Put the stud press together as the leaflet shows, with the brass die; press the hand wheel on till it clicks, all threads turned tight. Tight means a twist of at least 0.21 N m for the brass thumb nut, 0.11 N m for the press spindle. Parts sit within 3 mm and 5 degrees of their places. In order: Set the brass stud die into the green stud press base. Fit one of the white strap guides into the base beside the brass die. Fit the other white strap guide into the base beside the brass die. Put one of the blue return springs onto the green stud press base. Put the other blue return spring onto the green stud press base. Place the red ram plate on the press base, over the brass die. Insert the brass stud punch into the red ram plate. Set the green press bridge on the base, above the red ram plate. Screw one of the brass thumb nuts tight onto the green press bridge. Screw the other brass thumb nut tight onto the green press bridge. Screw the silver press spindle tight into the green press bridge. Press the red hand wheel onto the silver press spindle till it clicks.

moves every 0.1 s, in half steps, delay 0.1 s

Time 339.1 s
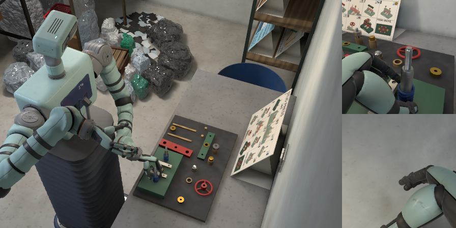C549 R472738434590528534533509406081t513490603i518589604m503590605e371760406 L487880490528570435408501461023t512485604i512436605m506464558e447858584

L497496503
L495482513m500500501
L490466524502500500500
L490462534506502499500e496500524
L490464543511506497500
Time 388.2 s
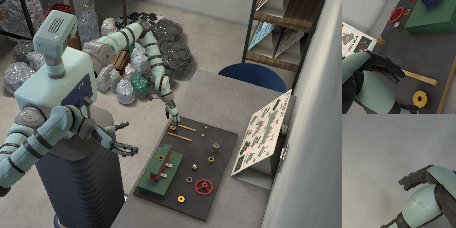C549 R472738434590528534533509406081t513490603i518589604m503590605e371760406 L506882574500600499439500579047t512490604i520431605m506431605e467797648

hold
hold
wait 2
L496496499
L497496497
hold
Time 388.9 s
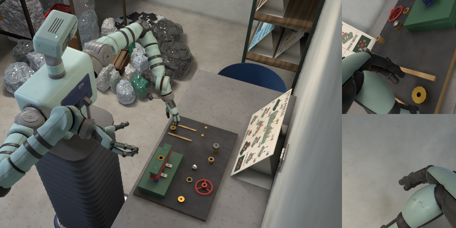C549 R472738434590528534533509406081t513490603i518589604m503590605e371760406 L506883574499600499439500579047t512490604i520431605m506431605e467797648

hold
hold
hold
Le482522508
Le467546510
L498498501e458554512
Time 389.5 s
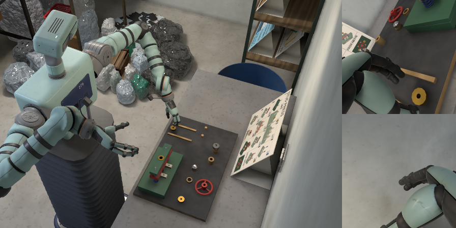C549 R473738434590528534533509406081t513490603i518589604m503590605e371760406 L506882574499600499439500579047t512490604i520431605m506431605e465799648

Le453562509
Le448572502
Le444578494
L498498501502500499500e440584485
Le437590472
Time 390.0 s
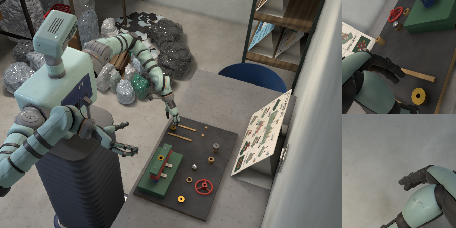C549 R472738434590528534533509406081t513490603i518589604m503590605e371760406 L506883574499600499439500579047t512490604i520431605m506431605e452817650

Le443584465
Le467548475
hold
L500496500
hold
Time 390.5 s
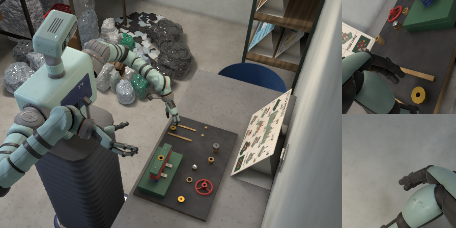C549 R472738434590528534533509406081t513490603i518589604m503590605e371759406 L506883574500600500439500579047t512490604i520431605m506431605e441832644

Li500501500m500501500
L500506498t500498500
L503518495t501491499i499505500m500504499
L506526493t500497500i500503500m500503500
L505532495t500493499i499504499m500504499
L503530497t500502500i501500500m500500501
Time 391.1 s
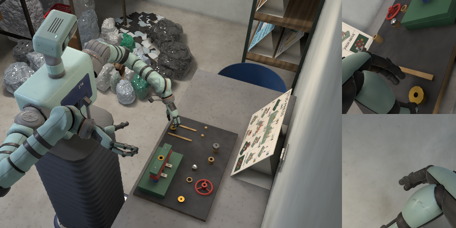C549 R472738434590528534533509406081t513490603i518589604m503590605e371760406 L507888573500600500439500579038t513485604i520435605m506434605e441835641

L500524498i500499500
L500520500m500499500
L500518502
L498512501
hold
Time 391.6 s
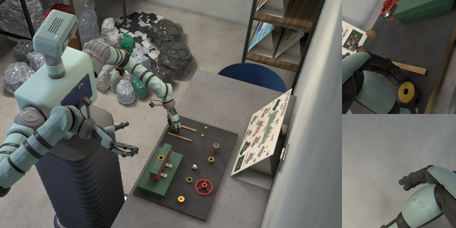C549 R472738434590528534533509406081t513490603i518589604m503590605e371760406 L508894573500600500439500579040t513487604i520434605m506434605e441838639

hold
Lt500499500
Lt500495500i500505500m500504500
hold
Lm500504500
Lt500496500i500505500m500504500
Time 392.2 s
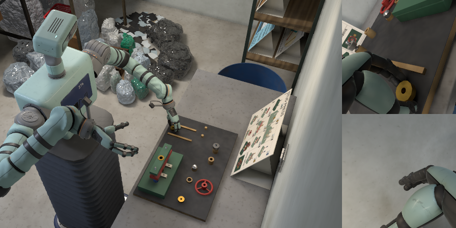C549 R472738434590528534533509406081t513490603i518589604m503590605e371760406 L508895572500600500439500579032t513483604i520439605m506438605e441838639

Lm500504500
Lt500497500i500504500m500504500
Lt500497500i500505500m500504500
Lt500497500i500503500m500504500
Lt500498500i500501500m500501500
Lt500492498i499503499m500503499
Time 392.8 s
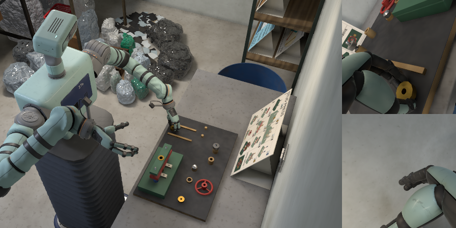C549 R472738434590528534533509406081t513490603i518589604m503590605e371760406 L508895572500600500439500579025t513480605i520443606m506443605e441838639

Lt501485496i499506498m500505498
Lt501484496i499507498m499506498
L499484498498498500500t501484496i499509498m499508498e496504499
L498464491498496500500m500508497
L496442476500488500500
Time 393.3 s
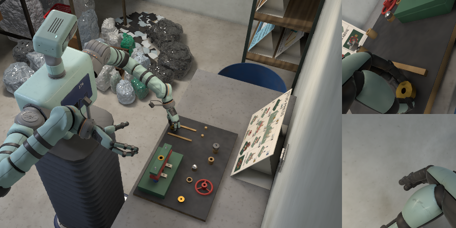C549 R472738434590528534533509406081t513490603i518589604m503590605e371760406 L508893572500600499438500579022t513478604i520443605m505444605e440838639

L492424459500478500500t502485496m500507497
L491414446500472500500e513522470
L490408442500468500500
L490408440500468500500
L490410440500468500500
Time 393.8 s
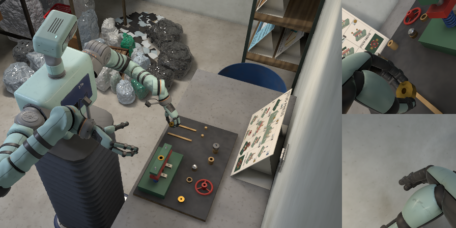C549 R472738434590528534533509406081t513490603i518589604m503590605e371760406 L505869557500600499419500559022t513478604i520444605m505444605e446843631

L489418434501468502500
L488428423501466502500e563530392
L486448412500466500500e546534369
L483472401500466500500
L480490396500468500500
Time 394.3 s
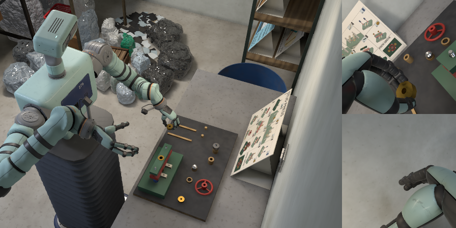C549 R473738434590528534533509406081t513490603i518589604m503590605e371760406 L502853535499600500405500530022t513478604i520444605m505444605e459851601

L481502401500470500500
L483514426500478500500
L489524460500488498500e500498473
L497522487500494500500
L500510502
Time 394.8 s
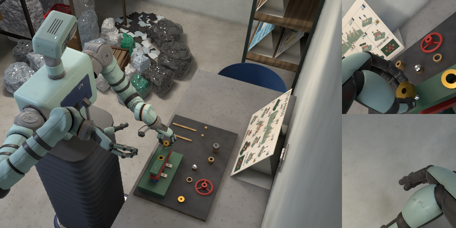C549 R472738433590528534533509406081t513490603i518589604m503590605e371759406 L499857518500600500401500513022t513478604i520444605m505444605e458853582

hold
hold
hold
L500498502498500500500
L499498504495500497500
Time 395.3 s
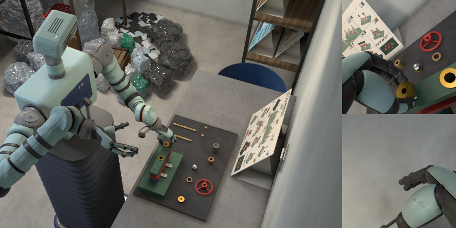C549 R472738434590528534533509406081t513490603i518589604m503590605e371759406 L499858518500600499401500512022t513478604i520444605m505444605e458853583

L501502506
L501506506
L499508504
L498508501501502502500
L498506500503502503500
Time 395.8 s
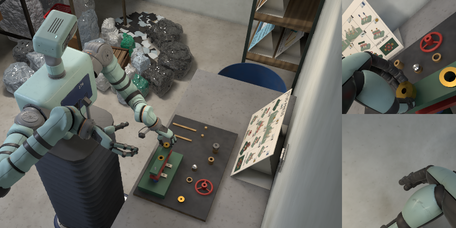C549 R472738434590528534533509406081t513490603i518589604m503590605e371759406 L500860518501600498401501513022t513478604i520444605m505444605e459853585

L498504500504506501500
L498500500502534500500
L498498500500566500500e564456584
L498498501498580500500
L498498501498582501500
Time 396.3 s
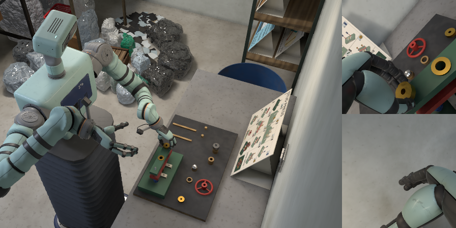C549 R472738434590528534533509406081t513490603i518589604m503590605e371759406 L499861518500600501411500545022t512478604i520444605m505444605e466848594

L498498500500582502500
L498498500500584500500
L498498500498582500500
L498498500498576501500e522468518
L498496500498548501500
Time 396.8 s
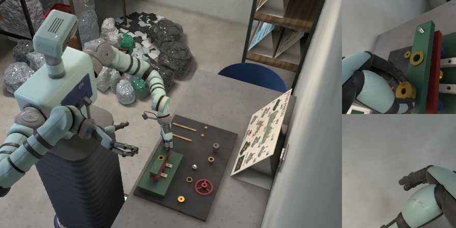C549 R472738434590528534533509406081t513490603i518589604m503590605e371759406 L499861518501600501469500595022t513479604i520444605m505444605e477834610

hold
Li499509497m500505498
hold
Lt501488497i499507498m500504499
L498500493t500496499i500502500m500501500
L499502487502498499500t500501500i500499500m500499500
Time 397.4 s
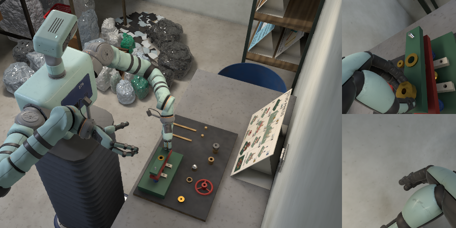C549 R472738434590528534533509406081t513490603i518589604m503590605e371759406 L500861518500600500482500598022t513479604i520444605m505445605e479832610

L511502482502494499500i500497500m500498500
L522500477500490500500t501499500i500496500m500497500
L525500475500490500500t500496499i500496500m500497500
L521500474500488500500t500495499i500493500m500494500
L509500471500488500500t501497499i500490500m500490500
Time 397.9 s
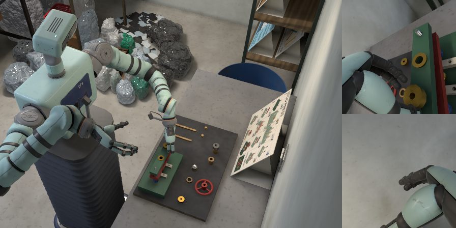C549 R472738435590528534533509406081t513490603i518589604m503590605e371760406 L503862515500600501477499597038t512493605i520442605m505442604e481832606

L496496472500488498500t503496499
L485496476499488498500t505497500m500494501
L475496484498488500500t508496501
L470496495500488500500t510498501
L468498505500486500500t512503501
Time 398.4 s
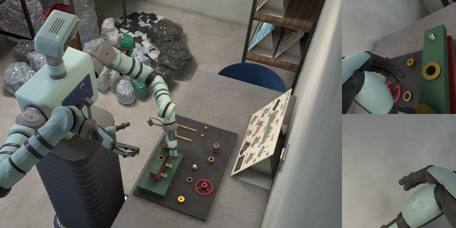C549 R473738434590528534533509406081t513490603i518589604m503590605e371759406 L503862508500600501467499594039t507484603i520432605m505432605e481834600

L473500516500486500500t510507501
L484500525500488500500t506509501
L497498528498490500500t499505500
L505498528500490500500t496502500
L515500524500488500500t495500500
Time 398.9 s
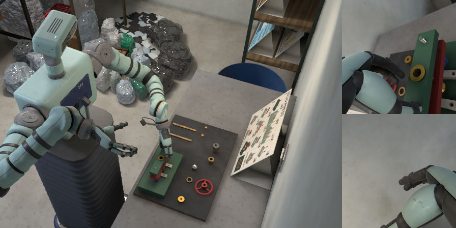C549 R472738434590528534533509406081t513490603i518589604m503590605e371759406 L498862512500600500458500591045t518490605i520432605m505432606e478836604

L520498517500488500500t496500500
L525498508500490498500t495499500
L527498500500490498500t494497500
L527498492500490500500t494494500
L521498482500490500500t495491500
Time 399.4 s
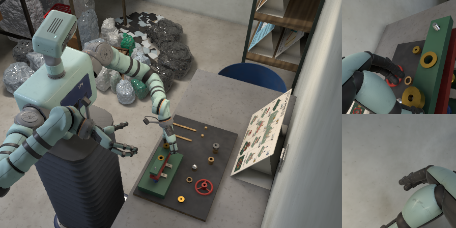C549 R472738434590528534533509406081t513490603i518589604m503590605e371760406 L504862516500600501447499585052t513496604i520432605m505432606e478835605

L510498476500488500500t498490500
L500496473500488500500t502490500
L487496476500490498500t505490500
L476496482499490498500t508493500
L471496493498488500500t510498501
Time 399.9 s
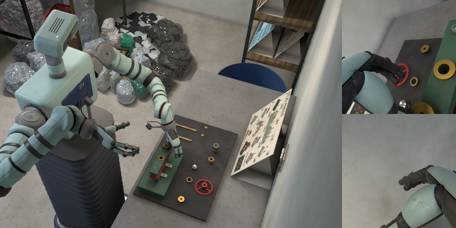C549 R473738434589529534533509406081t513490603i518589604m503590605e371759406 L507862511500600502440499580042t504486603i520432605m505432606e479836599

L470498503500488500500t510504501
L474498514500490500500t508508501
L482498524500490500500t505511501
L493500529500488500500t501511501
L503500530500488500500t498511501
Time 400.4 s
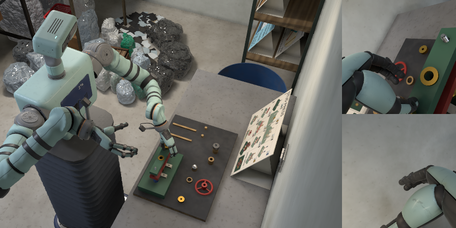C549 R472738433590528534533509406081t513490603i518589604m503590605e371759406 L500862512500600501431499573041t518485604i520432605m505432606e475839601

L512498526500490500500t497507500
L520498521500490500500t496504500
L522498510500490500500t496501500
L524498502500490498500t496499500
L522498493500490498500t496496500
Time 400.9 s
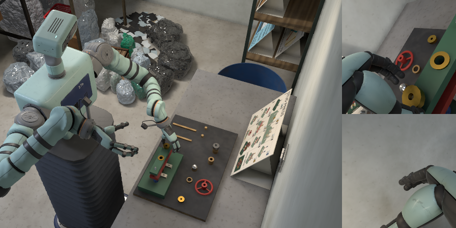C549 R472738434590528534533509406081t513490603i518589604m503590605e371759406 L504862517500600501425499566052t515497604i520432605m505432606e475839603

L518496486500490500500t498493500
L509496480500490500500t500490500
L500496473498488500500t503488500
L490496475498488500500t508488501
L477498478500490500500t512490501
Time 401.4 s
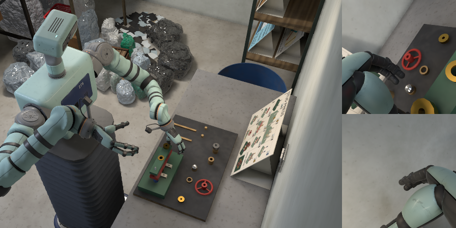C549 R473738435589529534533509406081t513490603i518589604m503590605e371759406 L509862514500600501418500557047t502491603i520432605m505432606e476840596

L468498486500490500500t514496501
L466498498500488500500t514503502
L469500511500488498500t510509502
L478500523499488498500t505511501
L490498531498488500500t499508500
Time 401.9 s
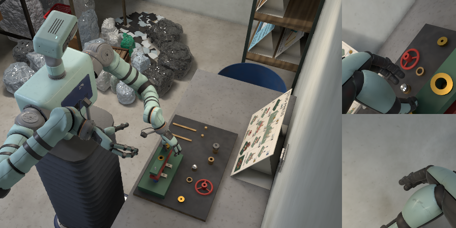C549 R472738433590528534533509406081t513490603i518589604m503590605e371759406 L502862512501600501413500549040t518484605i520432605m505432606e471844594

L501498529500490500500t495505500
L502500517t494502500
Lt493500500
Lt493499500
L500496502500500500500t493498500
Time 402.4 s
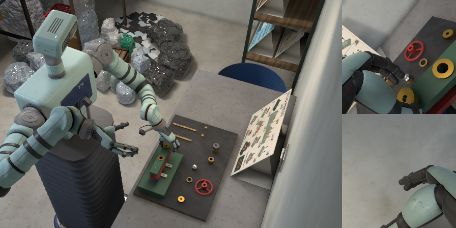C549 R472738434590528534533509406081t513490603i518589604m503590605e371760406 L502862517501600501410500544047t516492605i520432605m505432606e470845596

hold
L502498507500500500500t495497499
L513496514500496502500t497496499
L522496518498494501500t499496499
L526496512498492500500t500495500
